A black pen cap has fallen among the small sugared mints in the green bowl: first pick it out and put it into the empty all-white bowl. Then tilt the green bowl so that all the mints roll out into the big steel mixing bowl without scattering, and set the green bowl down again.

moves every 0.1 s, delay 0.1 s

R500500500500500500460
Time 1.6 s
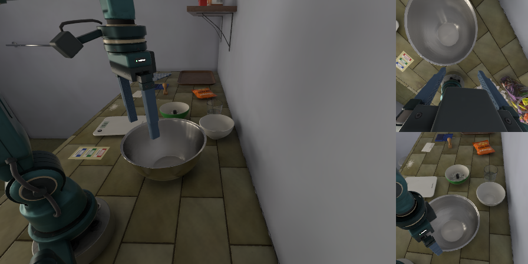C534 R470548325500600500569500428080

R500502507
R500506519501500499500
R500511535503499498500
R499515550506497496500
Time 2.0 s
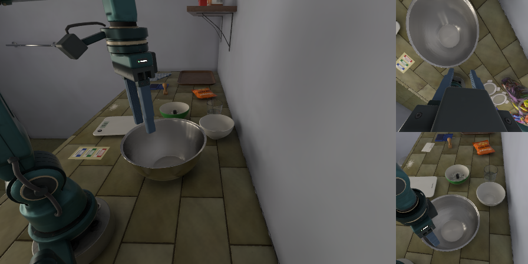C534 R470549329501600501569500428040

R499518560509496493500
R499518565511496492500
R499518567512496491500
R498517568513495491500
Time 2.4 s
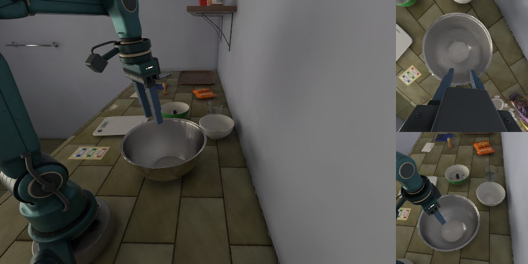C534 R470555349508599510572501431040

R498516569513495490500
R498516569514495490500
R497515569514495490500
R497515568514495491500
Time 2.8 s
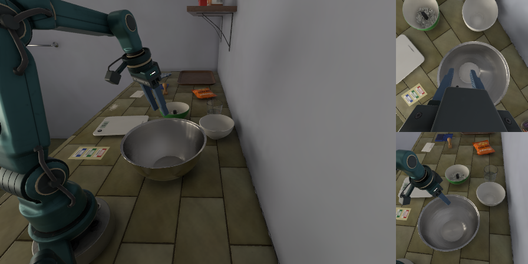C534 R469561373519595525576502435040

R497515568514495491500
R497515568514495490500
R497516569514495490500
R496516569513494490500
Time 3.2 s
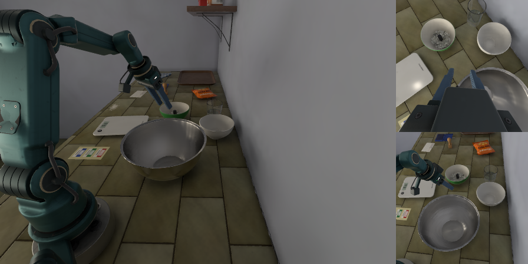C534 R468566396528587540580502440040

R497517568513494490500
R497518567514495490500
R498521565514495491500
R498525563513495491500
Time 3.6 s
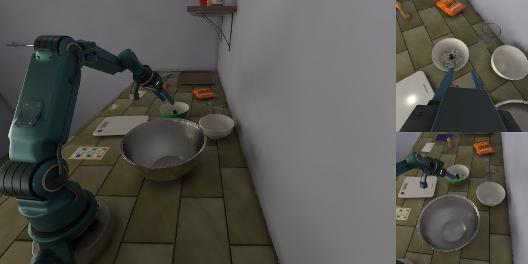C534 R467573419535577554584501445040

R500527554510496493500
R502528541
R504521526504499498500
R503512513
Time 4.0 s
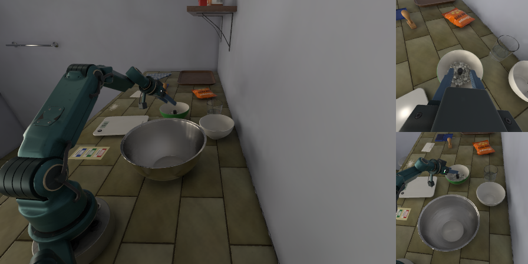C534 R467582437537569562586500449040

hold
hold
hold
R501502501
R504510505
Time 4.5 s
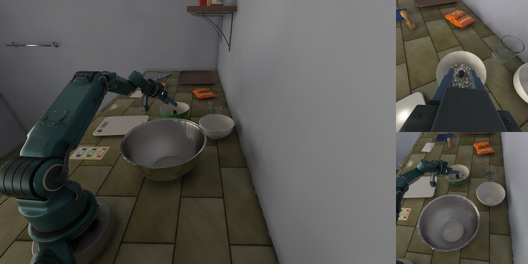C534 R468584439538567564586500449040

R506520510
R506528511
R505531509
R503525505
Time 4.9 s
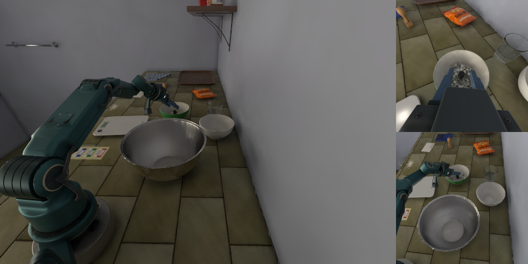C534 R469590441538567564586500449040

R502518503
hold
hold
hold
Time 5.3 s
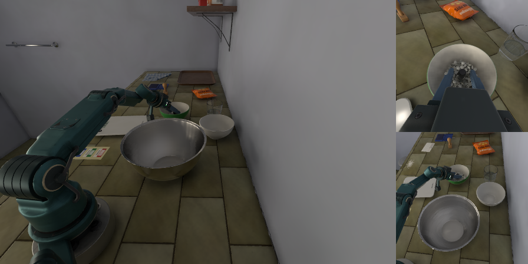C534 R470597443538567564586500449040

R500500500500500500460
hold
hold
hold
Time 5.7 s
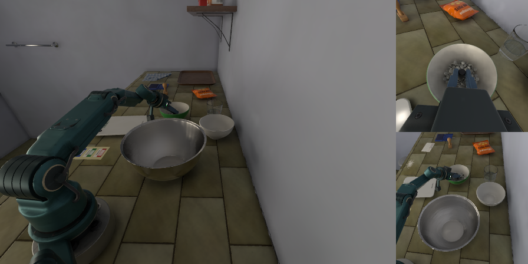C534 R470597443538567564586500449017

hold
hold
hold
hold
